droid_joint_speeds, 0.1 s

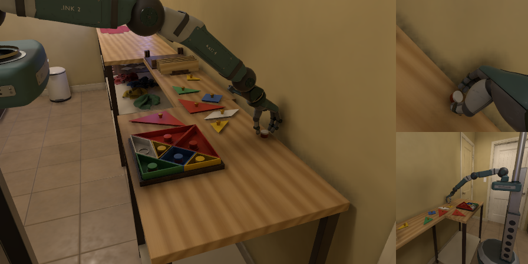R joints -4 90 41 13 0, 803 67 29, 0 0 -100, 100 7 0, 38, tips 15 20 124, 21 74 125, 4 74 125. Torso joints 855. Base. Camera 266 -731 532, 29 83 -48, 94 -34 -1

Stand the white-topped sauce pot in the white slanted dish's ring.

[0.00, 0.06, -0.09, 0.03, 0.00, 0.60, 0.000, 0.000, 0.000, 0.000, 0.000, 0.000, 0.000, 0.000, 0.000, 0.000, 0.000, 0.000, 0.00]
